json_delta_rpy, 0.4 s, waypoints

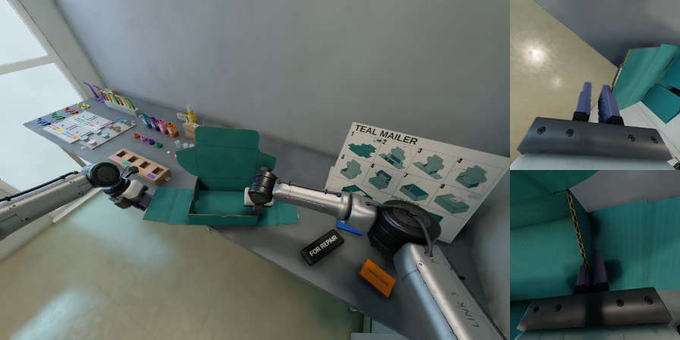R 587 -3 791, 26 12 -96, 3 -99 -11, 2. L 573 393 812, 0 -37 -93, 3 -93 37, 15. Head 0 47. Camera 240 1 1352, 68 0 -73, 0 -100 0

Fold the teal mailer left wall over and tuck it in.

{"right": {"position": {"x": -0.3, "y": 0.3, "z": -3.1}, "rotation": {"roll": -1.3, "pitch": 0.0, "yaw": 0.0}, "grip": 0.00}, "left": {"position": {"x": 0.3, "y": -24.9, "z": 38.9}, "rotation": {"roll": 0.1, "pitch": -0.3, "yaw": 0.0}, "grip": 0.17}, "head": {"pan": 0.2, "tilt": 0.0}}
